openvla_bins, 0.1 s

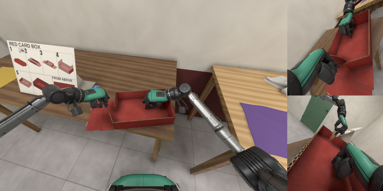R 17 67 600, -43 58 69, -90 -33 -28, 0, tips 21 44 81, 17 48 125, 6 44 74, -10 40 67, -23 38 59. L -193 51 548, 11 58 80, -70 62 -36, 0, tips 21 -44 80, 17 -47 124, 6 -43 74, -10 -40 66, -22 -39 60. Base. Head 0 42. Camera 1306, 0 -66 -75

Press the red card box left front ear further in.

128 128 128 128 128 128 0 128 128 128 128 128 128 128 128 128 128 128 128 128 128 128 129 131 125 127 133 134 0 128 128 128 128 128 128 128 128 128 128 128 128 128 128 128 128 128 128 128 128
